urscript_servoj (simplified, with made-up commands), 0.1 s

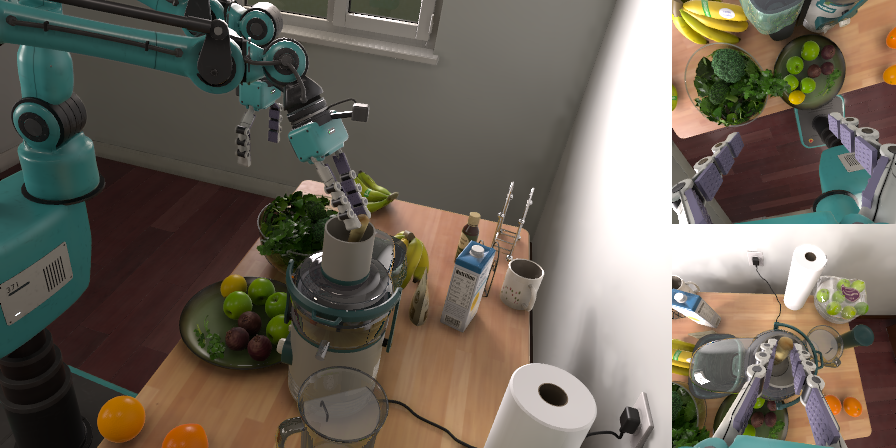R joints -28 37 98 -23 62 42, 742 94 415, 57 -9 -82, -15 -99 0, 21. L joints 13 7 109 0 90 -13, 471 283 374, 0 0 -100, 0 -100 0, 116. Torso joints 191. Camera 943 -628 878, -26 80 -55, 93 36 9
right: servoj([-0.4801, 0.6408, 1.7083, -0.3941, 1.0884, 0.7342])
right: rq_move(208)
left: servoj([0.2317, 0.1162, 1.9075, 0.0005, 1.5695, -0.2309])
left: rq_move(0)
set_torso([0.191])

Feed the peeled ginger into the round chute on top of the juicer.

right: servoj([-0.4755, 0.6616, 1.7731, -0.3782, 1.0976, 0.7243])
right: rq_move(221)
